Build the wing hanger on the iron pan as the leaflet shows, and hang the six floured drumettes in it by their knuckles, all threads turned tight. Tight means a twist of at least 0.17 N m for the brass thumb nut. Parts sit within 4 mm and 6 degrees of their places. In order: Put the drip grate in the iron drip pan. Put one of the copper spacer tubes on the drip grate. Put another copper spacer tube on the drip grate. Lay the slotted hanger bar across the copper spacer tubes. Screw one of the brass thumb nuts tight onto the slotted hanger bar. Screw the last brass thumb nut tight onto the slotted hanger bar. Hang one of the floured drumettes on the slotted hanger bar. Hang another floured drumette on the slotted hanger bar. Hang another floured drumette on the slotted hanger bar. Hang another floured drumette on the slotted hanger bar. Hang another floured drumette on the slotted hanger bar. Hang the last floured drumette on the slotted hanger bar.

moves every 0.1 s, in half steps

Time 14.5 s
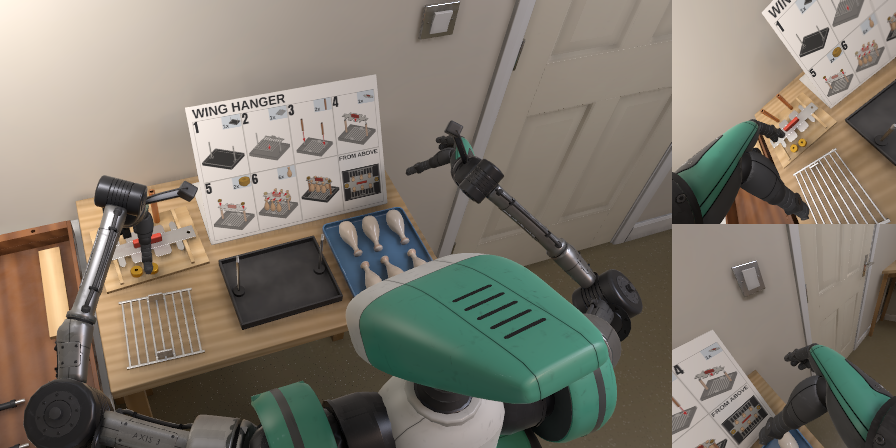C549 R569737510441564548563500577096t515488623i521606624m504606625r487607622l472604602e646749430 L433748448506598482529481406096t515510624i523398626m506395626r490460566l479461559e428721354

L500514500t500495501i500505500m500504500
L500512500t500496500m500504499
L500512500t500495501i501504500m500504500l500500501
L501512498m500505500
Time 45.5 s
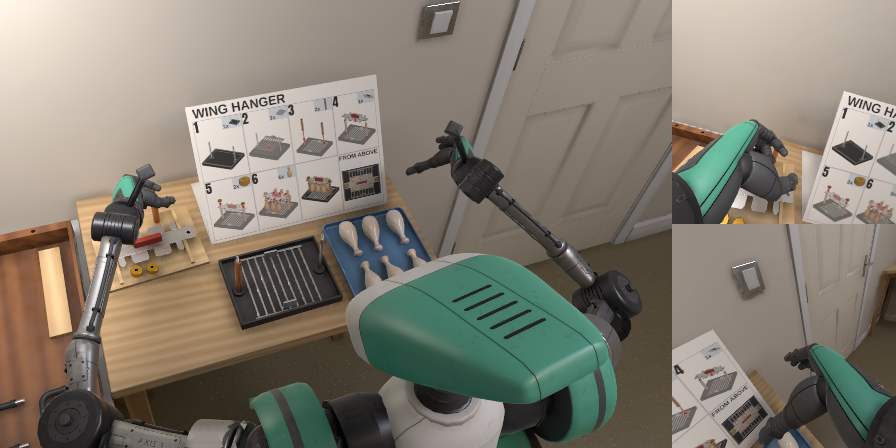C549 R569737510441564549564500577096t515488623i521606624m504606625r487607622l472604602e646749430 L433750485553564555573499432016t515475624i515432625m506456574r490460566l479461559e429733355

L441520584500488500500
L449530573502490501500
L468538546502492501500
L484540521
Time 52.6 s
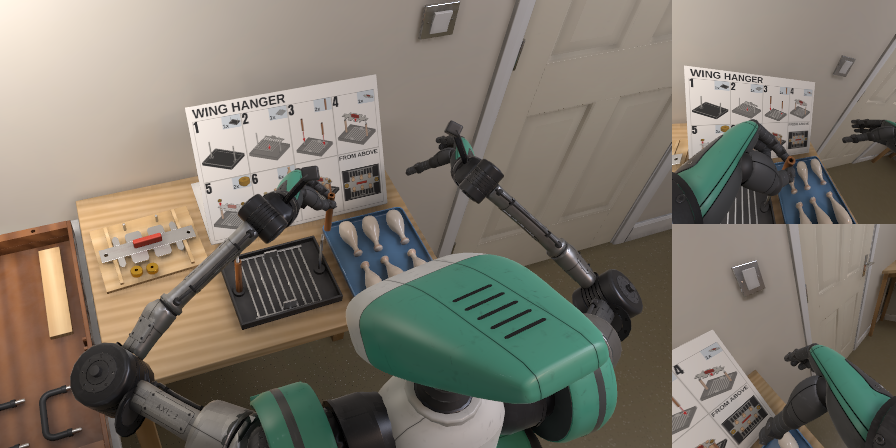C549 R569737510441564548563500577096t515488623i521606624m504606625r487607622l472604602e646749429 L516733469572564527535500406002t515466624i516443626m507455563r490457556l478458551e436732373

L491502500504500500500
L482506499508500502500
L484506500
hold
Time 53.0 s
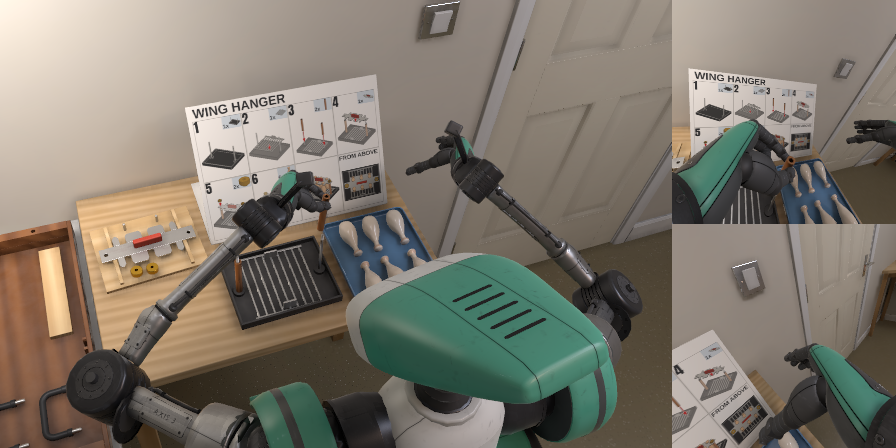C549 R569737510441564548563500577096t515488623i521606624m504606625r487607622l472604602e646749429 L513734470571564529535503406002t515466624i516443626m507455563r490457556l478458551e435733371

L500498500
hold
hold
hold
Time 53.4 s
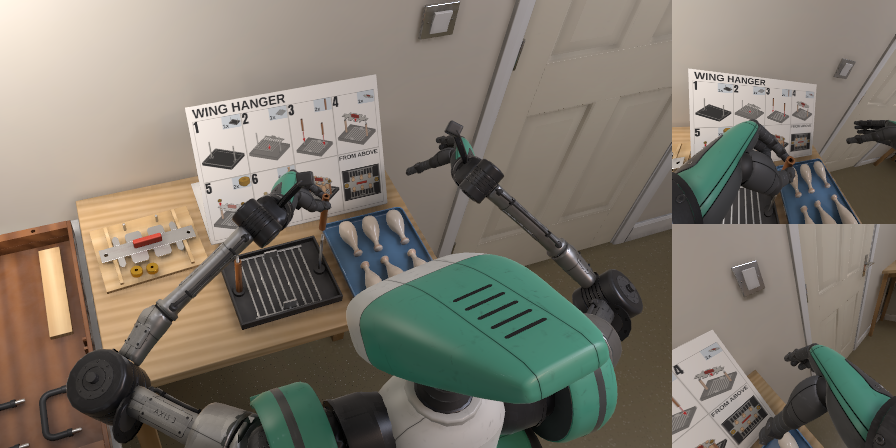C549 R569737510441564548563500577096t515488623i521606624m504606625r487607622l472604602e646749429 L513734470571564529535503406002t515466624i516443626m507455563r490457556l478458551e435733371

L500510500500500496500
L500522500499500493500
L500522500
L500512500499500497500
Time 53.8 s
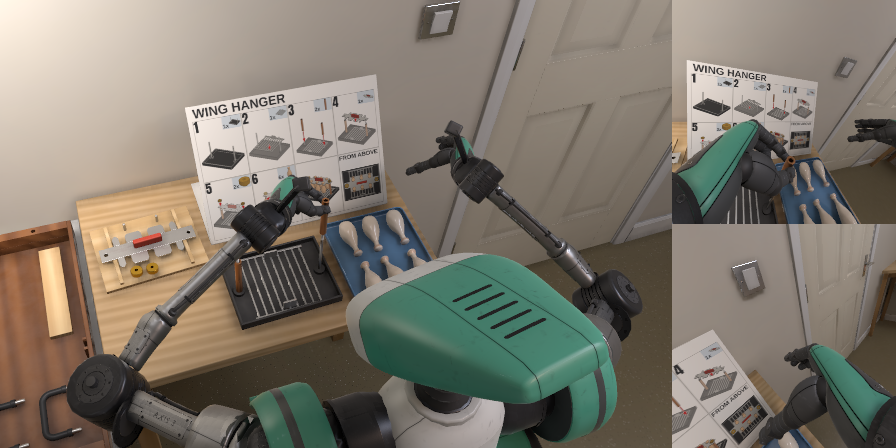C549 R569738510441564548563500577096t515488623i521606624m504606625r487607622l472604602e646749429 L513737470573562529535502406002t515466624i516443626m507455563r490457556l478458551e435735370

L500506500
L500506500
L500510500
L500512500
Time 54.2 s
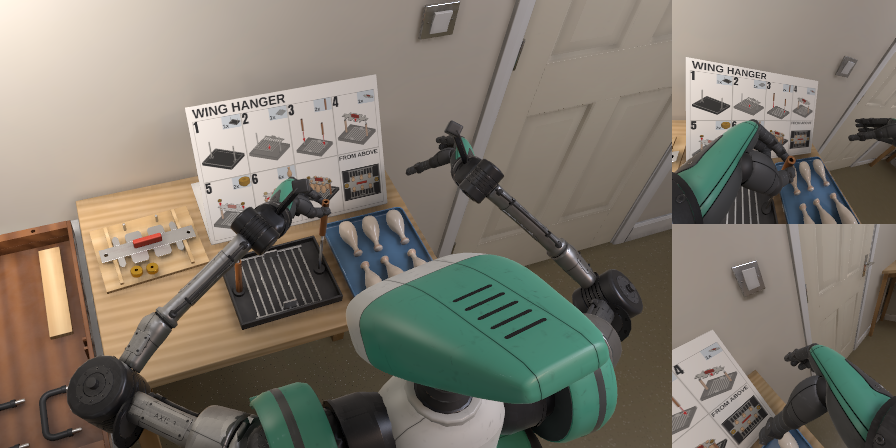C549 R569737510441564548563500577096t515488623i521606624m504606625r487607622l472604602e646749429 L513739470574561529535502406002t516466624i516443625m507455563r490457556l478458551e435736369

L499512497
hold
L500508500
hold
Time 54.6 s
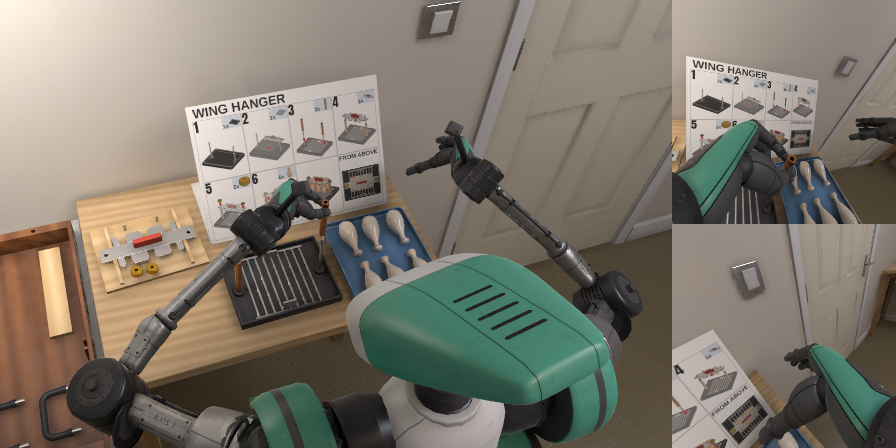C549 R569737510441564549563500577096t515488623i521606624m504606625r487607622l472604602e646749429 L513739470574561529535502406002t517466624i516443626m507455563r490457556l478458551e435736369

hold
hold
L500496500
L500486500
L500486500
